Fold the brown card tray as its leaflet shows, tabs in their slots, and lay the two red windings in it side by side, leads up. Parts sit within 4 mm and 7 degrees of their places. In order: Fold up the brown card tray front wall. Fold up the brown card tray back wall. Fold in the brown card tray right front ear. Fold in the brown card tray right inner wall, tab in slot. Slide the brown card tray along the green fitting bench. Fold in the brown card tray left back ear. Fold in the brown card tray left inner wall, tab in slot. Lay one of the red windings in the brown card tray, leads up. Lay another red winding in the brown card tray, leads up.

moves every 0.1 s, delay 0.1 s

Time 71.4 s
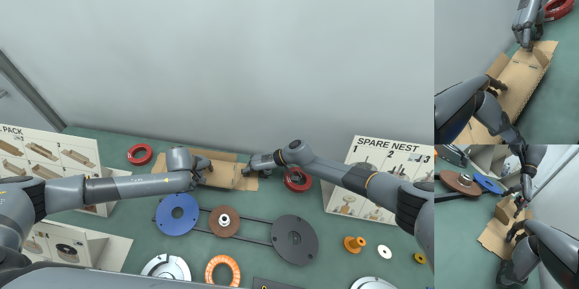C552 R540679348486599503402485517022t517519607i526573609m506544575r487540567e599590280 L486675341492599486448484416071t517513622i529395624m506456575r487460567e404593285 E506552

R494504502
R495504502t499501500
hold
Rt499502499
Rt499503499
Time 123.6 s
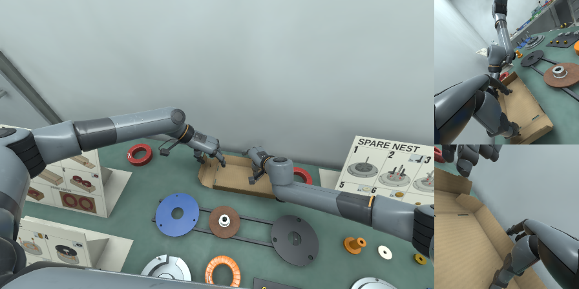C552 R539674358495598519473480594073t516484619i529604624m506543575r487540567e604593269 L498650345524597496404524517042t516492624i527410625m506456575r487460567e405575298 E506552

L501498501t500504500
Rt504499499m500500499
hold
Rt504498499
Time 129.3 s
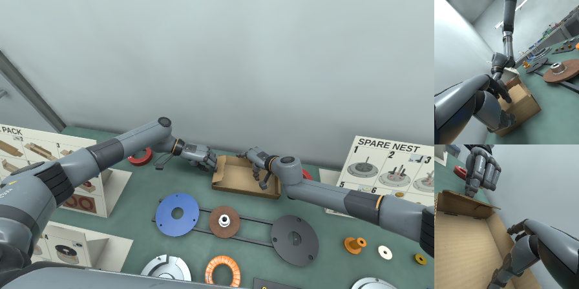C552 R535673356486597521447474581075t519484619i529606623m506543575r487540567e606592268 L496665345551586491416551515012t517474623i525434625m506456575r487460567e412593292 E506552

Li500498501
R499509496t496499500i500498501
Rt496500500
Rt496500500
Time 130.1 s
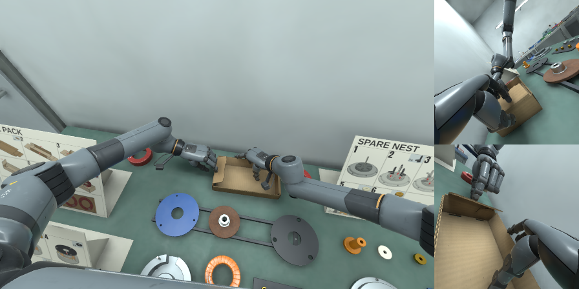C552 R535673356484597520443474578076t518482619i529606623m506543575r487540567e606592269 L496664345551586491416552515013t517474623i525433626m506456575r487460567e412593292 E506552

Rt496500500i500497501 L511501494500498501500
L510502497500499503500
Rt496501499 L508503501501500505500
L505504502501500508500
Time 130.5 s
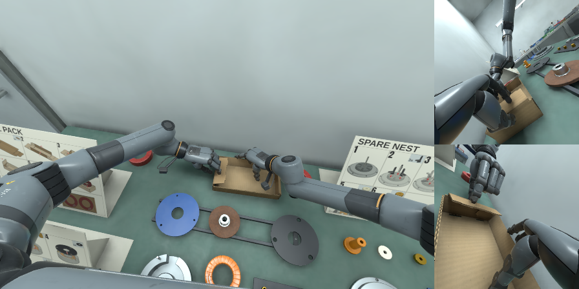C552 R535673356484597520443474578076t517482619i529606624m506543575r487540567e606591269 L500665343550586492415550513012t517474623i525435625m506456575r487460567e411592292 E506552

Rt496501499 L503506501501500509500
Rt495500500 L502507501501500509500i500499500
L502507501502500509500
L502507501501500510500
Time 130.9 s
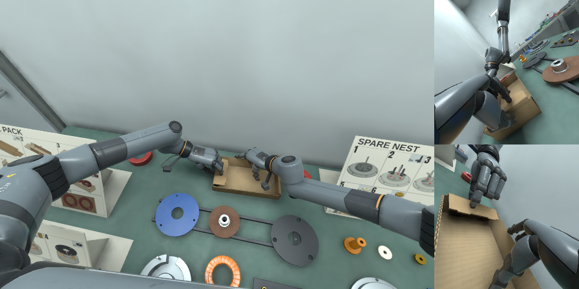C552 R534673356484597520443474578075t517483619i529606623m506543575r487540567e606592269 L501667343539592494409539514012t517474623i525433625m506456575r487460567e411589295 E506552

Ri500497501 L502508502498500509500
L502508503494500509500
Ri500497501 L502508503490500507500
L501510503489500506500e519500511
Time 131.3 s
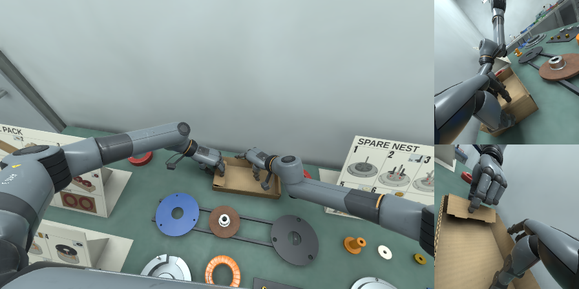C552 R534673356484597520443474578076t516483619i529606624m506543575r487540567e606592269 L501669343527596491405528513013t517474623i525432625m506456575r487460567e414586299 E506552

Ri500497501 L500509502492500504500i500503499e514500508
hold
Li500505499
hold
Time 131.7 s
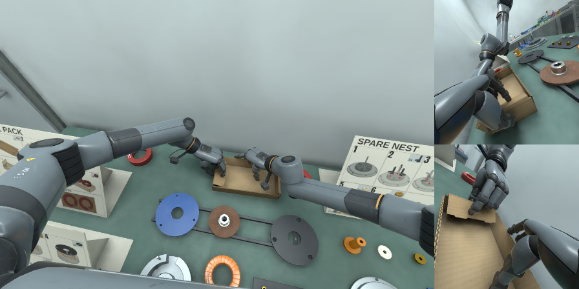C552 R534673356484597520443474578075t516482619i529605624m506543575r487540567e606592269 L501670343522595480404525511014t517474623i526431625m506456575r487460567e419585302 E506552

Li500506500
hold
Rt497501500i500496501 Li500507500
L498507501
Li500507499
Rt497500500
Li500508498
Ri500496501
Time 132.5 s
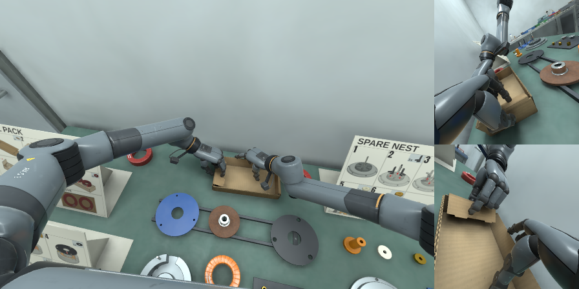C552 R534673356484597520443474578075t516483619i529605624m506543575r487540567e606592270 L502669343522595480404525511013t517474623i525432625m506456575r487460567e419585302 E506552

Rt497500499i500495501
Ri500494501
Ri499493502
Rt497501500i499492503
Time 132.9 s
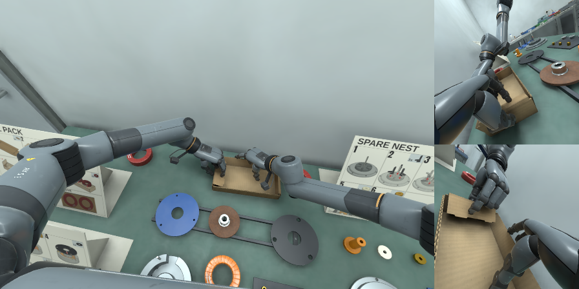C552 R534674356484597520443474578074t516483619i529603624m506543575r487540567e606591270 L502669343522595480404525511013t517474623i525433625m506456575r487460567e419585302 E506552

Ri499490503 Li500508498
hold
Ri499488502
Ri499489502 Lt500499500i500505499
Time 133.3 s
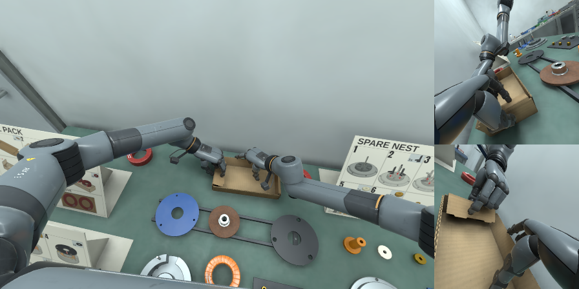C552 R534673356483596521443473578074t516483618i529602624m506543575r487540567e606592269 L502669343522595480404525511013t517474623i525433625m506456575r487460567e419585302 E506552

Ri499489502 Lt500495499i499507498m500500498r500500498
Ri499489503 Lt500494499m500500497r500500497
Lm500500497
Lm500500497r500500497
Lm500500497r500500497
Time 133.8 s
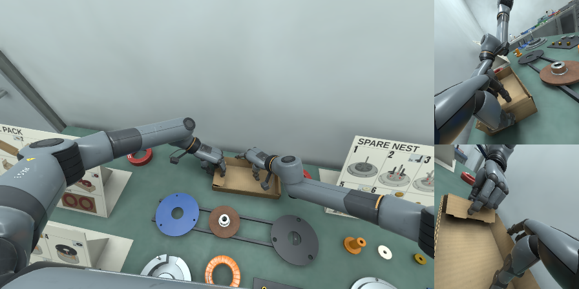C552 R534673356483596521443473578074t516482618i529602625m506543575r487540567e606592269 L502670343522595480404525511011t517472623i525432625m506456572r487460564e419585302 E506552

Ri499488502 Lm500500497r500500497
Lm500500497r500499498
Lr500499498
hold
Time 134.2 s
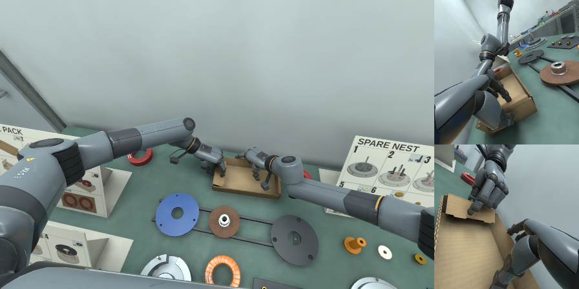C552 R534673356483596521443473578074t516482618i528600625m506543575r487540567e606593268 L502670343522595480404525511011t517472623i525432625m506456568r487459561e419585302 E506552

hold
R502509497501497499500
R501509497501495499500
R501509496501494499500t497502501
R500509495501494499500
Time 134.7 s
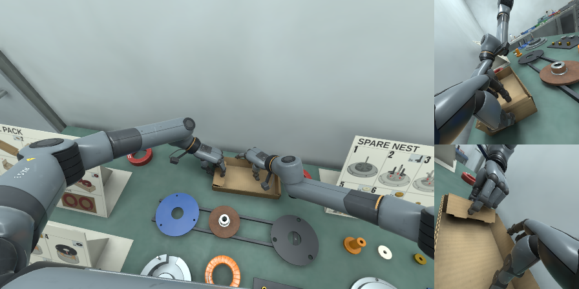C552 R534673356483596521442473577074t517482618i528600625m506543575r487540567e606592269 L502670343522595480404525511011t517471623i525432625m506456567r487459560e419585302 E506552

R500509495500494499500
hold
R500509494501496500500
hold
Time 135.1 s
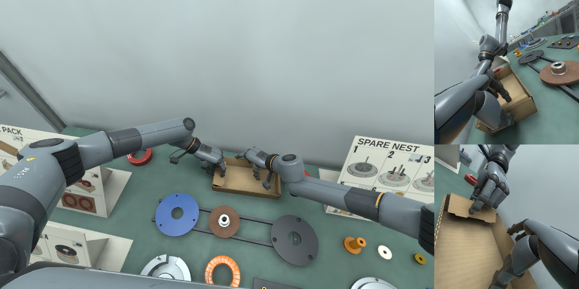C552 R534673356483596520440474576074t517482618i529601625m506543575r487540567e606591270 L501670343522595480404525511011t517471623i525432625m506456567r487459560e419585302 E506552

hold
Rt496502500
hold
hold
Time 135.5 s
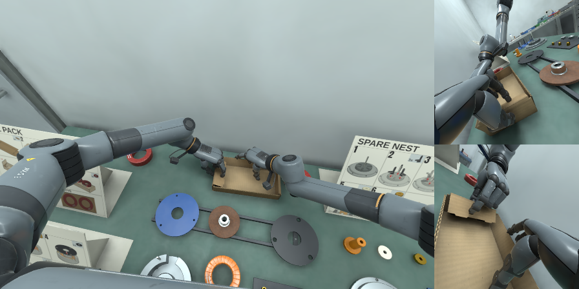C552 R534673356483596520440473576074t517482618i529601625m506543575r487540567e606592269 L501670343522595480404525511011t517471623i525432625m506456567r487459559e419585302 E506552

Rt495502501
hold
hold
hold
hold
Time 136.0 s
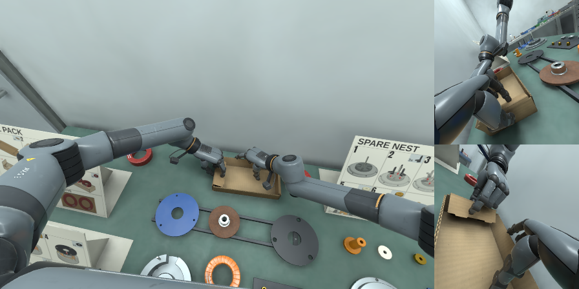C552 R534673356483596520440473576074t516482618i529601625m506543575r487540567e606592269 L501670343522595480404525511011t517471623i525432625m506456567r487459559e419585302 E506552

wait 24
L497503500504500500500
L497500498507499498500
R500509495501497499500 L497497498509499495500m500500499
L497496499508499494500
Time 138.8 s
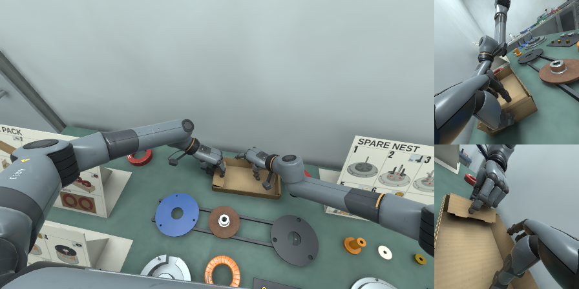C552 R534673356482596520440473576074t516481618i528600625m506543575r487540567e606592269 L501669342524596484404526511011t517471623i525432625m506456567r487459559e415585300 E506552

L499497500505500495500t500495499i499505499
L501499501t500496499i500502500
Rt499502501i499493502 Lt500498500i500500501
Rm500501500 Lm500500501r500500501
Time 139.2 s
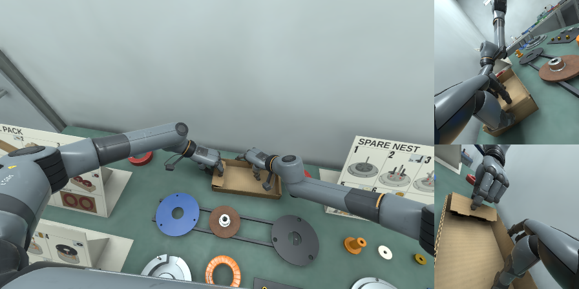C552 R534673355483597520439474575071t514482618i528596626m506543575r487540567e606592269 L501668342530595492406531513009t517471623i525437624m506456567r487459559e412586297 E506552

Rt500502501i500494501 Lt500499500i500501500m500500502
Li500501500m500500503r500500502
R502509499501499500500t500502501i499495501 Lt500500499m500500503r500501502
Rt500502501 Lt500501500i500500499r500501503
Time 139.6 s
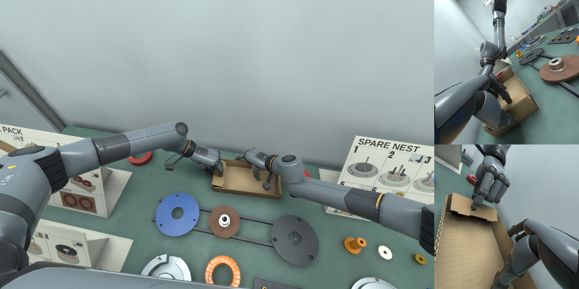C552 R534674355483597520439474575071t515482618i528595626m506544574r487540567e606591269 L501668342530595492406531513009t517471623i525436625m506456568r487459561e412586297 E506552

R503508498t501502501i500497501 Lm500500502
Li500499500m500500502r500500502
Ri500497500m500500501 Lm500500502
Rt501501501 Lt501498500i500502500
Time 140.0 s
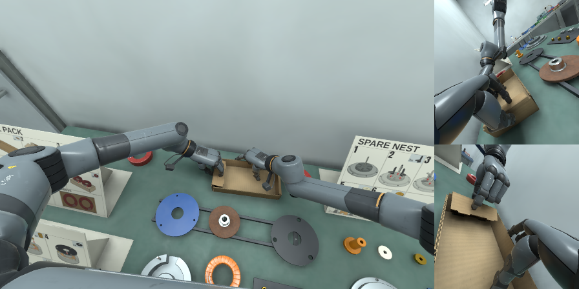C552 R534674355484597520439474575072t515482618i528597626m506544574r487540567e606591269 L501668342530595492406531513011t517473623i525435625m506456572r487459564e412586297 E506552

Ri500498500 Lm500500499r500500499
Rt501501501 Lt500499500i500502500
Li500501500m500500499
Rt502501501m500499501 Lm500500501r500500501
Lt500501500
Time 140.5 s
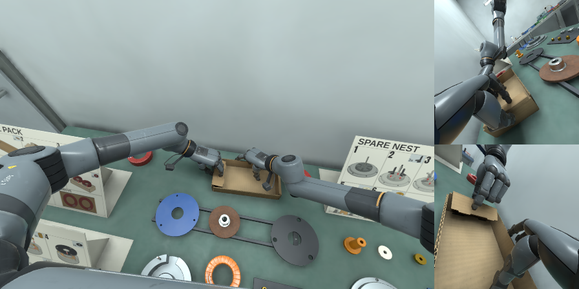C552 R534674355484597520439475575072t516482619i528596626m506544575r487540567e606591270 L501668342530595492406531513010t517472623i525435625m506456571r487459563e412586297 E506552

hold
Ri500498500 Li500499500m500500501r500500501
Rm500500501
Ri500497501 Lm500500501
Rt502501500 Lr500500501
Li500499500m500500502r500500502
